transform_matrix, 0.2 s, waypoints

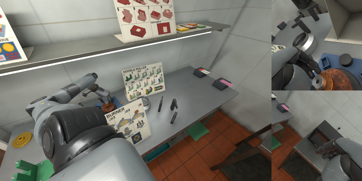R 510 -330 586, 0 0 -100, 100 0 0, 96, tips 17 -13 122, 29 106 123, 6 107 125, -18 107 121. L 226 667 120, 0 1 -100, -83 56 0, 36, tips 17 -22 123, 26 -74 125, 6 -74 124, -13 -39 63. Base. Head 54 43. Camera 97 68 768, 43 60 -68, 81 -58 0
right matrix: -0.001 1.000 0.001 0.510 1.000 0.001 0.000 -0.330 0.000 0.001 -1.000 0.586; gripper: 0.096; thumb: 0.017 -0.013 0.122; index: 0.029 0.106 0.123; middle: 0.006 0.107 0.125; ring: -0.018 0.107 0.121
left matrix: -0.562 -0.827 -0.001 0.226 -0.827 0.562 0.006 0.667 -0.005 0.004 -1.000 0.120; gripper: 0.036; thumb: 0.017 -0.022 0.123; index: 0.026 -0.074 0.125; middle: 0.006 -0.074 0.124; ring: -0.013 -0.039 0.063
base: 0.000 0.000 0.000
head: 0.951 0.749

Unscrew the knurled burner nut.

right matrix: -0.001 1.000 0.000 0.510 1.000 0.001 0.000 -0.330 0.000 0.000 -1.000 0.586
left matrix: -0.859 -0.511 -0.004 0.229 -0.511 0.859 0.013 0.668 -0.003 0.013 -1.000 0.121; gripper: 0.034; thumb: 0.016 -0.021 0.123; index: 0.026 -0.071 0.125; middle: 0.006 -0.072 0.125; ring: -0.013 -0.041 0.066
